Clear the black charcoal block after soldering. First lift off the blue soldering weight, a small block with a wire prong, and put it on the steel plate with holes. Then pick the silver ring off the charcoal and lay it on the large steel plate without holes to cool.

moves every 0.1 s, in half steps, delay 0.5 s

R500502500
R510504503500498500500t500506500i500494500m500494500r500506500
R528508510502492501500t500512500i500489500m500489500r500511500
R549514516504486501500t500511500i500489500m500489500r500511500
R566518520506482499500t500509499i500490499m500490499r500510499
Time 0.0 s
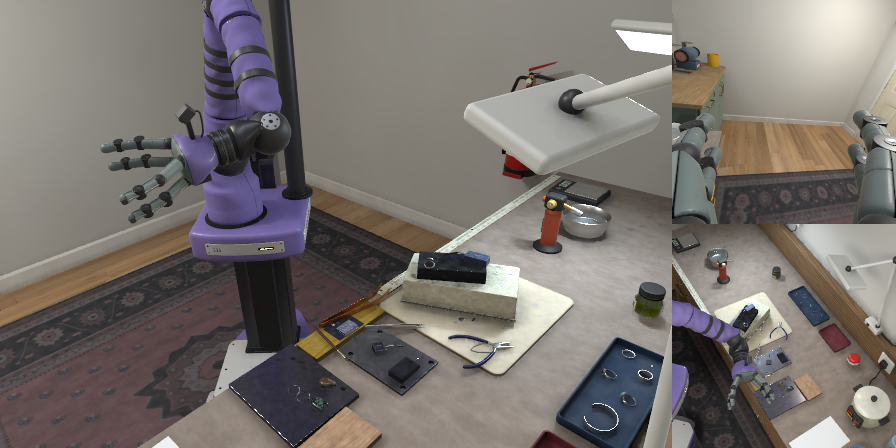C528 R411569428412512454452475584126t518426647i518574647m482574647r482426647e444513519

R581520525506478499500t500506500i500489500m500489500r500511500
R588522528507474498500t500505500i500489500m500489500r500511500
R591524531508472499500t500505500i500488500m500488500r500512500
R592524529508470499500t500507500i500489500m500489500r500511500
R592524529510468498500t500508500i500489500m500489500r500511500
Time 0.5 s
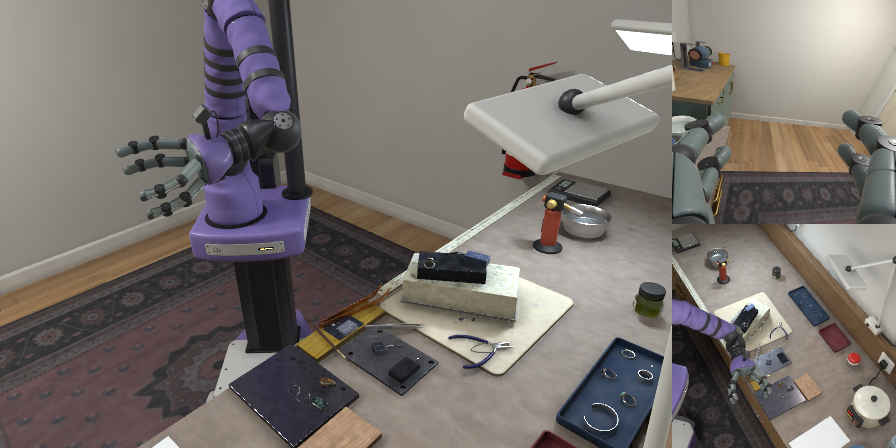C528 R419571430416513447446473580108t518438647i518562647m482562647r482438647e444512520

R592522529508468496500t500508500i500495500m500495500r500505500
R592522529508468496500t500508500i500495500m500495500r500505500
R591522528511466496500t500509500
R588522528511466496500t500501500i500493499m500493499r500507499
R585522528509466495500t500511499i500479497m500479497r500521497
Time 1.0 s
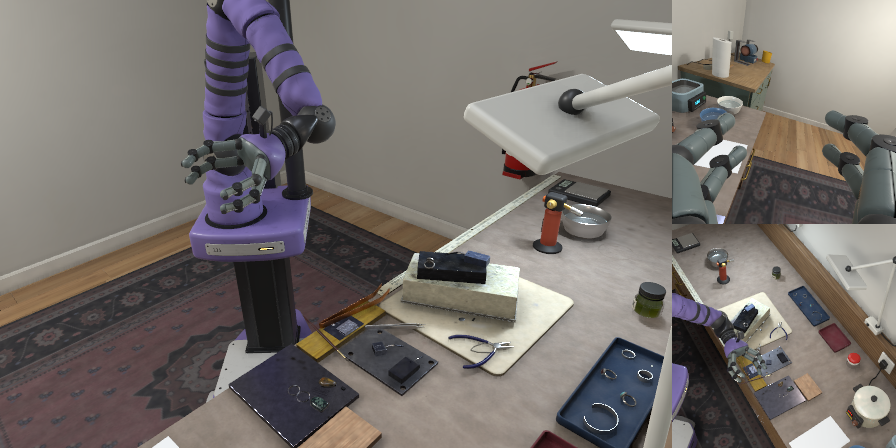C528 R445577437433518428427469561082t518448647i518546647m482546647r482454647e445511526

R587524527509466495500t500501500i500499500m500499500r500501500
R585522526509466495500t500502500i500505501m500505501r500495501
R585520526511466496500i500511501m500511501r500489501
R583520524512466495500
R582520523511466493500
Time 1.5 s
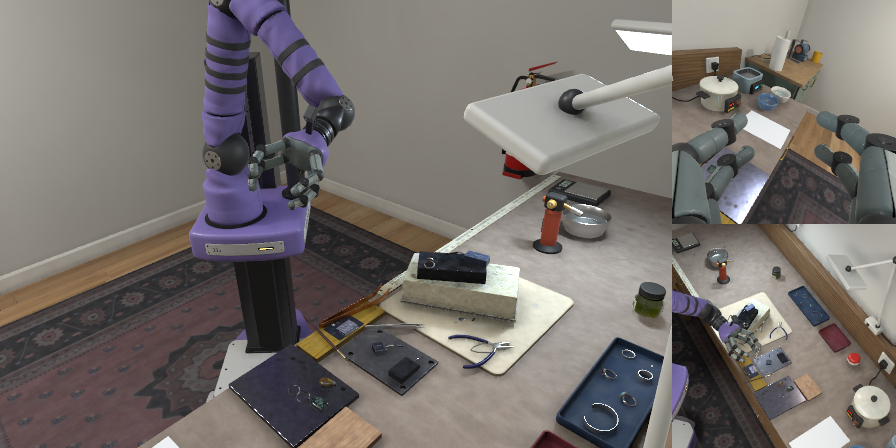C528 R471583445459527413411467532063t518458647i518537646m482537646r482463646e444511530

R583522524511466493500
R583522524512466495500
R582524523512466495500
R583526524514466493500
R586528524515466494500
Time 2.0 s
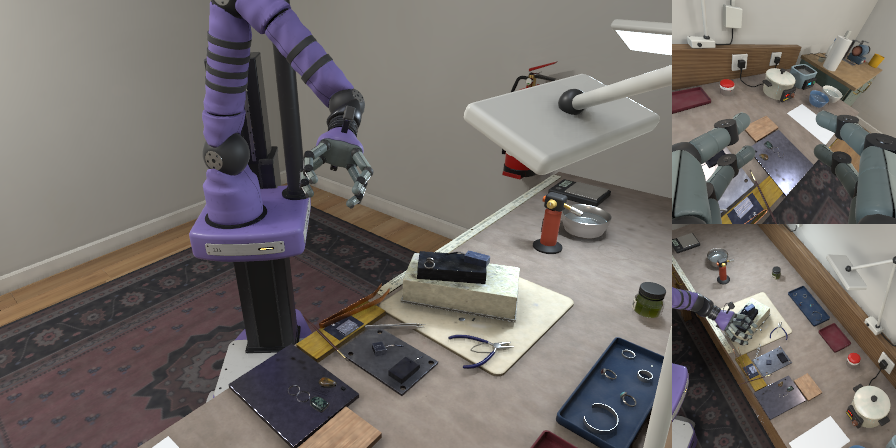C528 R493588451486536408405470502061t518461647i518538647m482538647r482462647e445511533

R586528524515466494500
R588530522515466494500e521506496
R586534521517468495500
R588538522515468497500
R586542521515470497500
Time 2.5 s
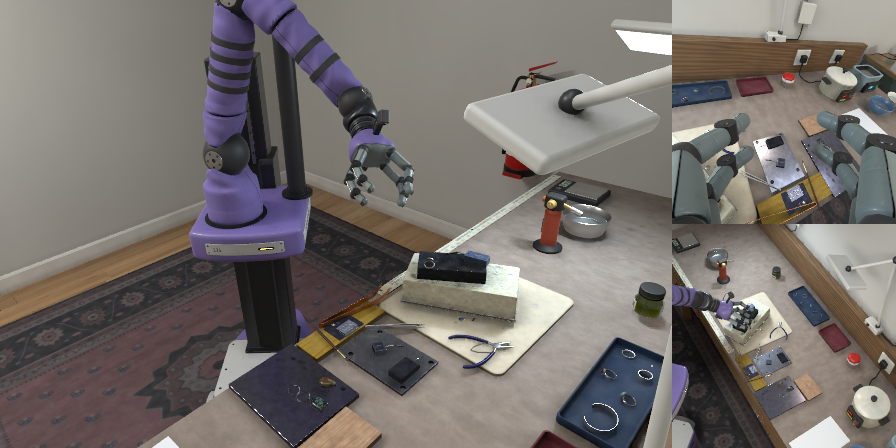C528 R517594458518546413408477469062t518461647i518539646m482539646r482461646e447511532

R584546520517470498500
R579550518516472500500
R568556514514476499500
R555556511513480500500
R541554510512482502500
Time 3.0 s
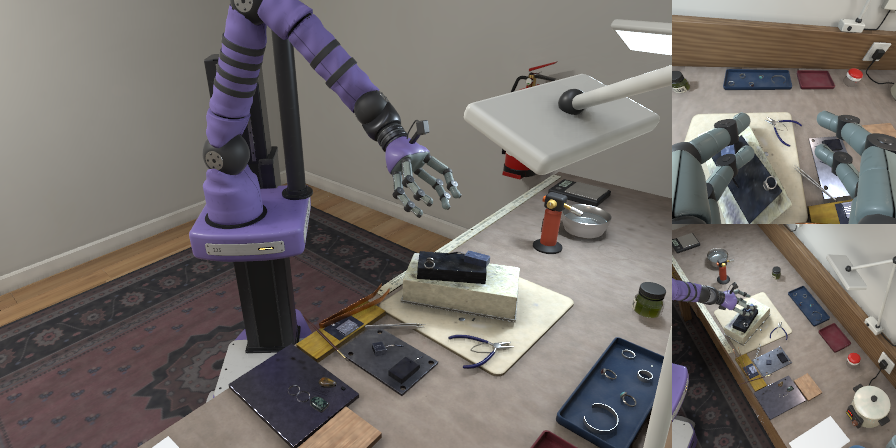C528 R545604465546557432423488437062t518461647i518539646m482539646r482461646e456514529

R529546506510486503500
R519538505509490505500
R513526506506494502500
R508512506
R502504501500498500500
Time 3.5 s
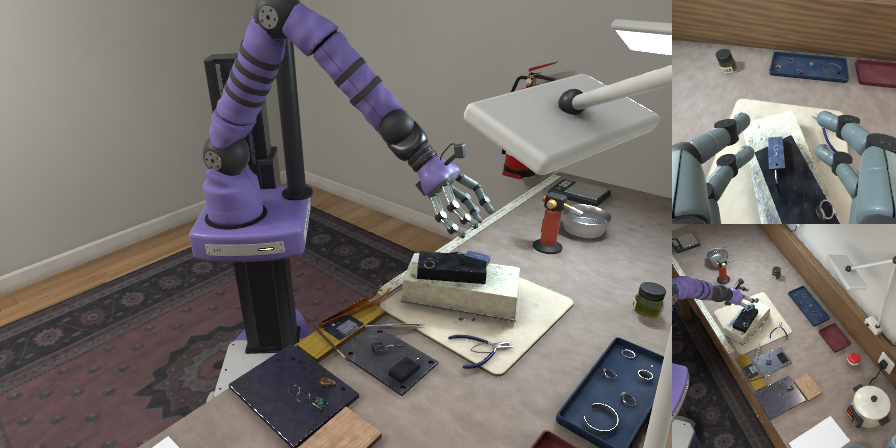C528 R564618470559566453439497421062t518461647i518539646m482539646r482461646e468521521

hold
Rt500501500
R495514493t500506500i500494500m500494500r500506500
R496528489t500512500i500488500m500488500r500512500
R499538489t500512500i500488500m500488500r500512500
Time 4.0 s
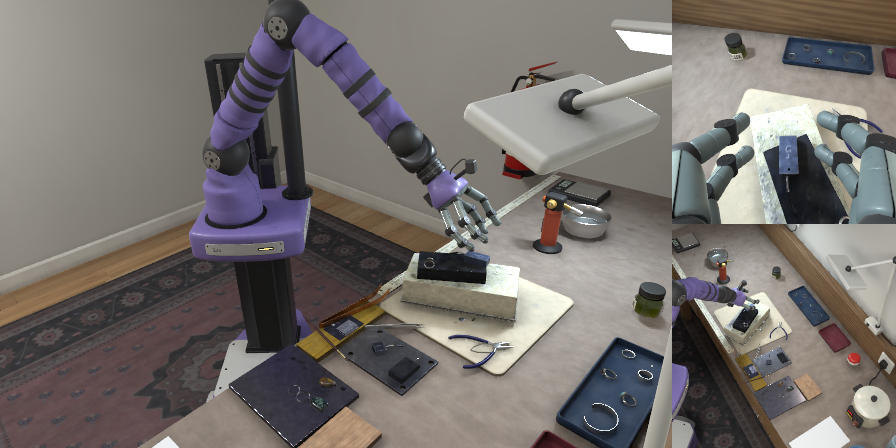C528 R568625472560569460444500417062t518461647i518539646m482539646r482461646e473526516

R501542493t500512500i500488500m500488500r500512500
R500538497t500512500i500488500m500488500r500512500
R498528499t500512500i500488500m500488500r500512500
R497516500t500506500i500488500m500488500r500512500
R499508502t500506500i500495500m500499500r500505500
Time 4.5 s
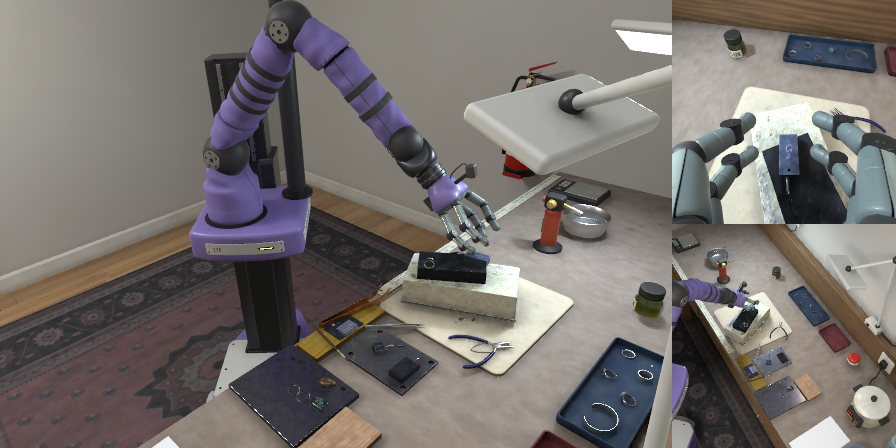C528 R568628471560570460445500417047t518469647i518532647m482532647r482468647e474527514

Rt500501500i500498500m500498499r500502499
Rt500504498i500496498m500493497r500507497
Rt500507497i500490496m500486495r500513495
R499502502500502500500t500510495i500485493m500481492r500518492
Rt500505498i500493497m500485495r500514495
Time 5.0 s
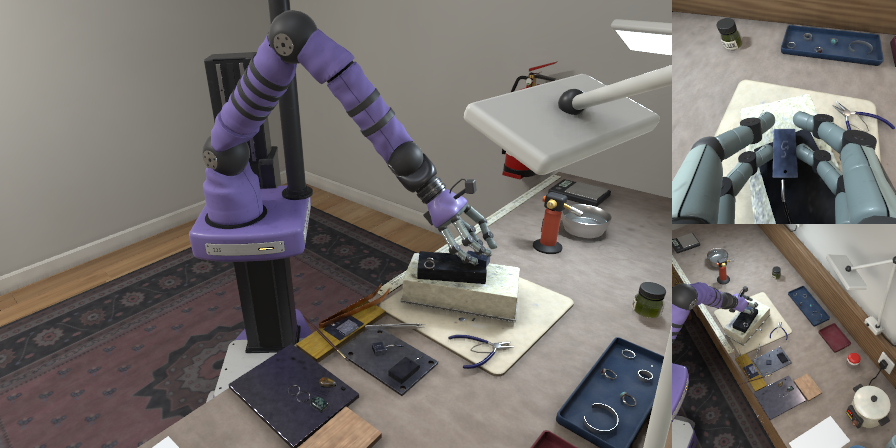C528 R568635470560569460445500417014t518485647i518515647m482518648r482482648e476531507

R499492502t500503499i500495498m500483494r500516494
R498478499t500497502i500505502m500493498r500507498
R489462491t500496501i500506502m500494498r500506498
R474456478t500496501
R452464461500504500500t500502499i500497499m500488496r500512496
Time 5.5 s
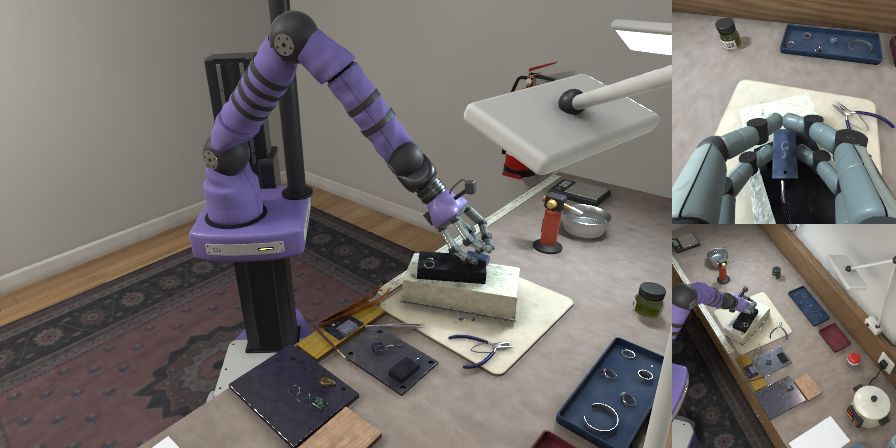C528 R568635470560569460444500417000t518493644i518505643m482518646r482483646e477531507

R433476446500510500500t500507497i500490496m500482493r500518493
R424490438500514500500t500508497m500481493
R421498435500516500500t500505498i500493497r500518493
R421504435500516500500t500497501i500503501m500491497r500509497
R419506434500516500500t500495502i500506502m500494498r500506498
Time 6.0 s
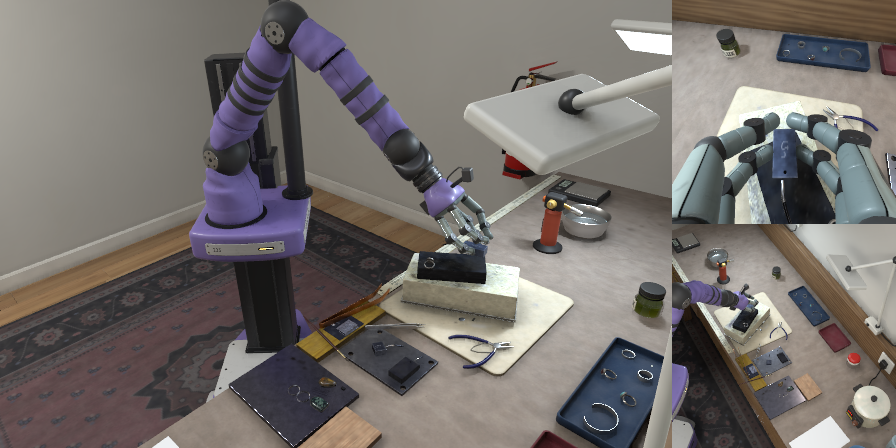C528 R564627467560569459444500417005t518489645i518511645m482518647r482482647e472527511

R421510435500518500500
R421514435500518500500t500502500i500498500m500488496r500512496
R423520437499518502500t500507497i500490496m500482493r500518493
R423526437499518502500t500507497m500481493
R426536439502516501500m500482493r500518493
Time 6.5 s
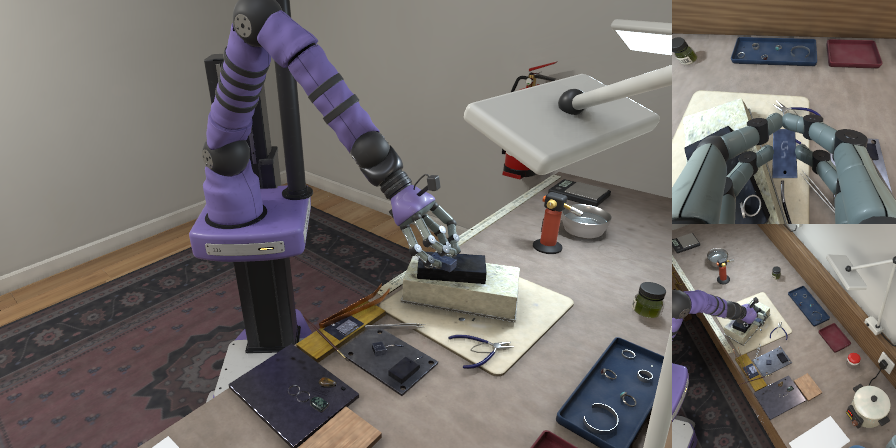C528 R546624451554569453434500425000t518493644i518506643m482518647r482483647e460522506

R429544442500514500500t500498501i500503501m500491497r500509497
R441558452500512500500t500496501i500506502m500494498r500506498
R458566466500510500500t500496501
R475568480500506500500t500499500i500501500m500491497r500509497
R488564493t500505498i500493497m500485494r500515494e494538454
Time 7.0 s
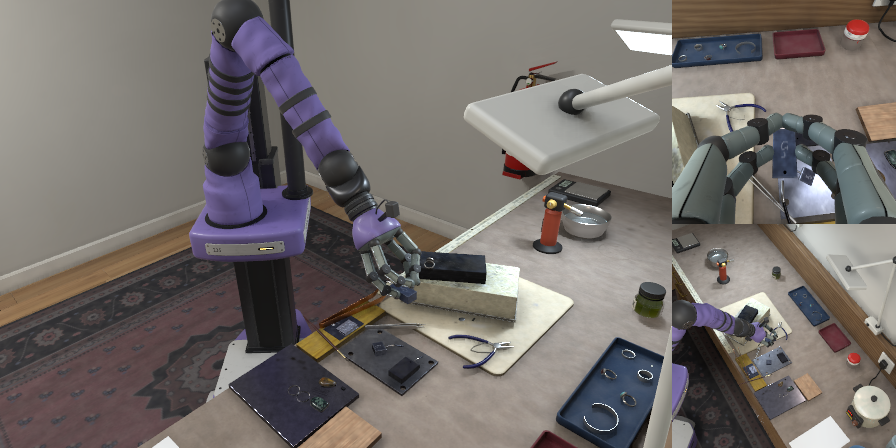C528 R522629431544569443421500438000t518493644i518505643m482517647r482483647e451523498

R496552499t500508497i500489496m500481493r500519493e490534461
R499538502e493524474
R500520500t500501500i500498499m500486495r500514495
Rt500495502i500506502m500494498r500506498
R499502502
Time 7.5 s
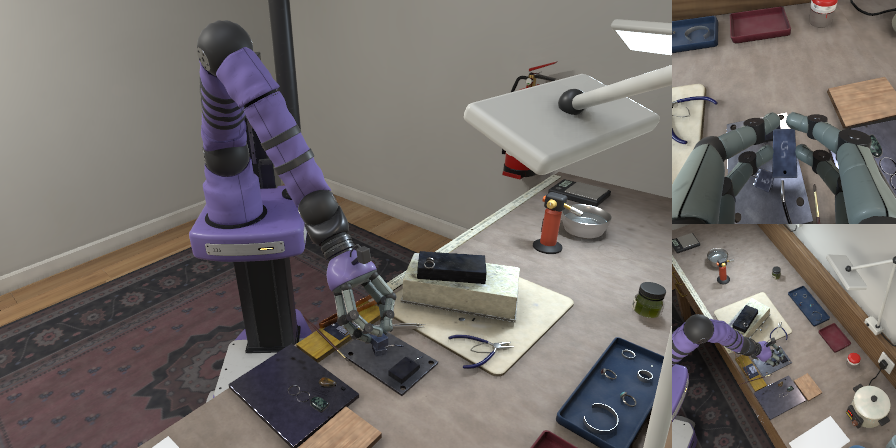C528 R510646421539570440416500445004t518490645i518510644m482518647r482482647e447532483

Rt500497501
Rt500503499i500497499m500488496r500512496
Rt500508497i500490496m500482493r500518493
Ri500489496m500481493
Ri500493497m500482493r500518493
